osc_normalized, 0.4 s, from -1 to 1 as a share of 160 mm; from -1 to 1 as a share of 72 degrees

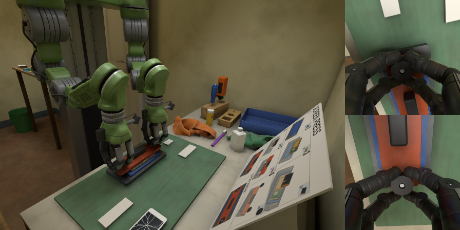R 470 -210 64, 0 0 -100, 100 4 0, 3, tips 19 -9 145, 18 10 145, -18 8 144, -18 -9 145. L 457 -41 63, 0 0 -100, 99 -16 0, 3, tips 19 9 144, 18 -10 144, -18 -6 144, -18 6 143. Base. Camera 875 -461 430, -57 71 -40, 77 64 4

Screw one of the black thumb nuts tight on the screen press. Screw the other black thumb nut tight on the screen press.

[-0.001, -0.001, 0.002, 0.000, 0.003, -0.186, 1.00, 0.006, -0.060, 0.028, 0.000, 0.102, 0.047, 0.000, 0.088, 0.045, 0.000, -0.099, 0.048, -0.002, -0.002, -0.001, 0.002, 0.004, -0.420, 1.00, 0.000, 0.030, 0.017, 0.000, -0.044, 0.035, -0.003, -0.035, 0.026, -0.003, 0.035, 0.025, 0.000, 0.000, 0.000]
